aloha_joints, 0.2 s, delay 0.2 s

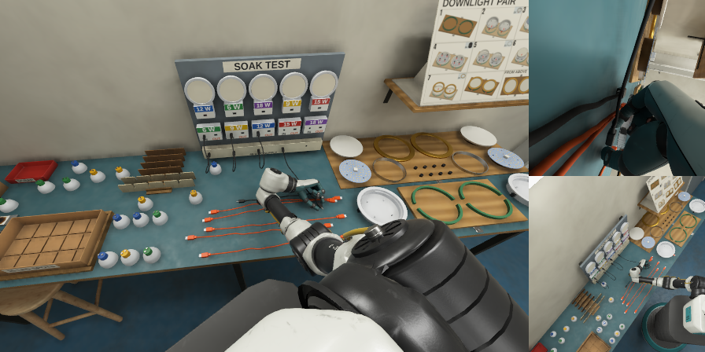R joints 19 14 50 -42 -102 53, 297 -488 10, -81 -18 -56, 22 -98 1, 15, tips 14 26 124, 15 68 125, 7 43 74, -10 40 66, -21 39 59. Torso joints 438. Base. Head -36 50. Camera 53 -49 717, 52 -38 -76, -59 -81 0
[0.332, 0.241, 0.867, -0.734, -1.781, 0.916, 0.16, 0.014, 0.026, 0.124, 0.015, 0.068, 0.125, 0.007, 0.043, 0.074, -0.010, 0.040, 0.066, -0.021, 0.039, 0.059, 0.438, 0.000, 0.000, 0.000, -0.629, 0.868]

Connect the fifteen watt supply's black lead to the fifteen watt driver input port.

[0.332, 0.240, 0.866, -0.730, -1.777, 0.917, 0.00, 0.015, 0.033, 0.124, 0.016, 0.061, 0.126, 0.006, 0.044, 0.074, -0.010, 0.040, 0.066, -0.021, 0.039, 0.059, 0.438, 0.000, 0.000, 0.000, -0.629, 0.868]
